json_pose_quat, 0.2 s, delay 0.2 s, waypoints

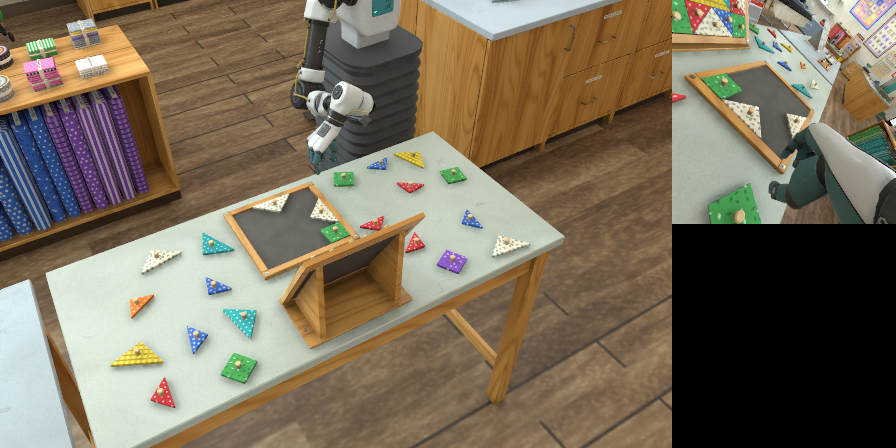R 389 -435 79, 0 0 -100, 15 -99 0, 23, tips 15 21 125, 15 73 125, 7 44 74, -10 40 66, -21 39 60. Base. Camera 1652 -1158 1182, -63 38 -68, 53 85 -2
{"arm": {"position": [0.389, -0.435, 0.079], "rotation": [0.001, 0.997, 0.078, 0.001], "gripper": 0.023, "thumb": [0.015, 0.021, 0.125], "index": [0.015, 0.073, 0.125], "middle": [0.007, 0.044, 0.074], "ring": [-0.010, 0.040, 0.066], "little": [-0.021, 0.039, 0.060]}, "base": [0.000, 0.000, 0.000]}

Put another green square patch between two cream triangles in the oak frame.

{"arm": {"position": [0.391, -0.371, 0.062], "rotation": [0.001, 0.996, 0.086, 0.001], "thumb": [0.015, 0.020, 0.125], "little": [-0.021, 0.039, 0.059]}}
